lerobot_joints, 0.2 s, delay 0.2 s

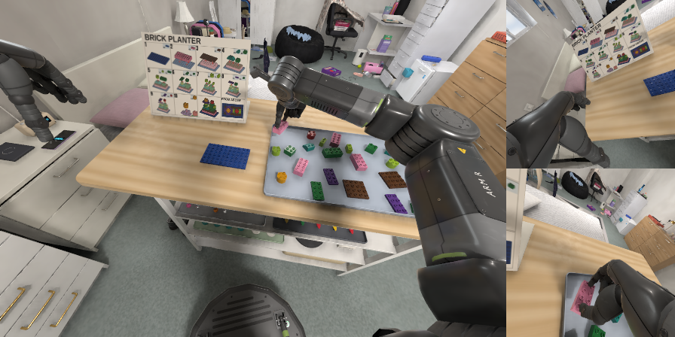R joints 102 35 -86 82 53 -92 95, 660 -236 83, 8 7 -99, 68 -74 1, 22, tips 15 20 124, 15 70 125, 6 44 66, -10 42 58, -21 41 53. L joints 98 50 -43 109 71 -111 46, 497 260 262, 0 0 -100, -100 0 0, 96, tips 15 12 123, 21 -106 124, 4 -106 125, -13 -107 122, -28 -104 102. Torso joints 171. Base. Head -11 40. Camera 167 -16 446, 62 -15 -77, -20 -98 4
{"right_j1.pos": 101.8, "right_j2.pos": 34.6, "right_j3.pos": -85.9, "right_j4.pos": 82.4, "right_j5.pos": 52.6, "right_j6.pos": -92.2, "right_j7.pos": 95.0, "right_grip.pos": 23, "right_thumb_x.pos": 14.9, "right_thumb_y.pos": 20.0, "right_thumb_z.pos": 123.9, "right_index_x.pos": 15.3, "right_index_y.pos": 70.4, "right_index_z.pos": 125.0, "right_middle_x.pos": 6.2, "right_middle_y.pos": 44.3, "right_middle_z.pos": 65.6, "right_ring_x.pos": -10.1, "right_ring_y.pos": 42.3, "right_ring_z.pos": 58.4, "right_little_x.pos": -21.5, "right_little_y.pos": 40.8, "right_little_z.pos": 52.9, "left_j1.pos": 98.3, "left_j2.pos": 50.0, "left_j3.pos": -42.7, "left_j4.pos": 109.5, "left_j5.pos": 71.2, "left_j6.pos": -111.2, "left_j7.pos": 45.9, "left_grip.pos": 100, "left_thumb_x.pos": 15.1, "left_thumb_y.pos": 12.0, "left_thumb_z.pos": 123.1, "left_index_x.pos": 21.1, "left_index_y.pos": -105.7, "left_index_z.pos": 124.2, "left_middle_x.pos": 4.0, "left_middle_y.pos": -106.2, "left_middle_z.pos": 125.3, "left_ring_x.pos": -12.5, "left_ring_y.pos": -106.9, "left_ring_z.pos": 121.5, "left_little_x.pos": -28.1, "left_little_y.pos": -104.4, "left_little_z.pos": 102.2, "t1.pos": 171.3, "forward.pos": 0.0, "left.pos": 0.0, "turn_left.pos": 0.0, "pan.pos": -11.5, "tilt.pos": 40.2}

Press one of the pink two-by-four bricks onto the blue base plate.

{"right_j1.pos": 101.6, "right_j2.pos": 24.0, "right_j3.pos": -85.8, "right_j4.pos": 80.0, "right_j5.pos": 53.6, "right_j6.pos": -108.1, "right_j7.pos": 116.2, "right_grip.pos": 8, "right_thumb_x.pos": 16.1, "right_thumb_y.pos": 31.7, "right_thumb_z.pos": 122.4, "right_index_x.pos": 16.5, "right_index_y.pos": 59.9, "right_index_z.pos": 122.6, "right_middle_x.pos": 6.4, "right_middle_y.pos": 45.3, "right_middle_z.pos": 63.7, "right_ring_x.pos": -10.1, "right_ring_y.pos": 43.3, "right_ring_z.pos": 56.5, "right_little_x.pos": -21.3, "right_little_y.pos": 41.9, "right_little_z.pos": 51.5, "left_j1.pos": 98.1, "left_j2.pos": 50.0, "left_j3.pos": -42.7, "left_j4.pos": 109.5, "left_j5.pos": 71.2, "left_j6.pos": -111.1, "left_j7.pos": 45.9, "left_grip.pos": 100, "left_thumb_x.pos": 15.1, "left_thumb_y.pos": 12.0, "left_thumb_z.pos": 123.1, "left_index_x.pos": 21.1, "left_index_y.pos": -105.7, "left_index_z.pos": 124.2, "left_middle_x.pos": 4.0, "left_middle_y.pos": -106.2, "left_middle_z.pos": 125.3, "left_ring_x.pos": -12.5, "left_ring_y.pos": -106.9, "left_ring_z.pos": 121.5, "left_little_x.pos": -28.1, "left_little_y.pos": -104.4, "left_little_z.pos": 102.2, "t1.pos": 172.2, "forward.pos": 0.0, "left.pos": 0.2, "turn_left.pos": 0.0, "pan.pos": -11.3, "tilt.pos": 40.1}
